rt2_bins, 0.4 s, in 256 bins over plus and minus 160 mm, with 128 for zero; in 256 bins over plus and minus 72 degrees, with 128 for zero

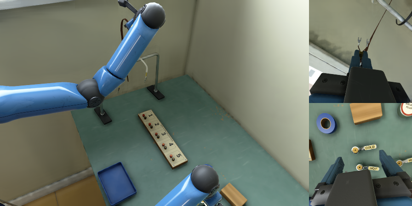R 597 -288 94, 29 -4 -96, -10 -100 1, 94. L 698 291 485, 23 83 -52, -91 -1 -42, 9. Camera 210 -399 888, 49 52 -70, 76 -64 5

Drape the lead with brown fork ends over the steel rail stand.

0 128 128 128 128 128 128 0 125 94 59 120 130 128 255
